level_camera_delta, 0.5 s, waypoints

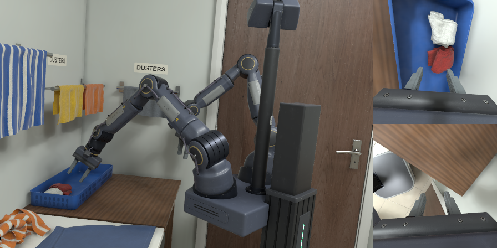R 11 358 1586, -10 98 14, -56 -17 81, 40. L -442 459 1463, -49 87 5, -86 -50 9, 52. Base. Camera 552, 1 13 99, 100 -8 0

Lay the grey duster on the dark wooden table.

R479492506517516509504 L614438521497566489492 B500500500
